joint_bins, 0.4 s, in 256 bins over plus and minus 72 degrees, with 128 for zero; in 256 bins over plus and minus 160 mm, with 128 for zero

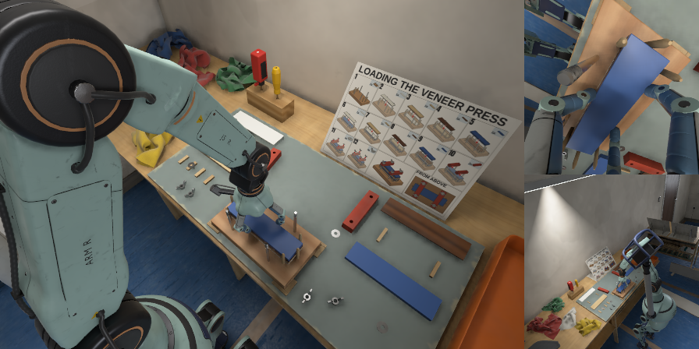R joints -1 11 133 0 28 4, 325 6 84, 0 0 -100, 100 -4 0, 82, tips 0 -33 147, 46 34 146, -46 33 146. Torso joints 262. Base. Camera 91 -270 741, 43 43 -79, 64 -76 -7

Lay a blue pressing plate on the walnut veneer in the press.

128 129 128 128 127 128 157 128 114 132 131 135 128 126 135 128 128 128 128 128
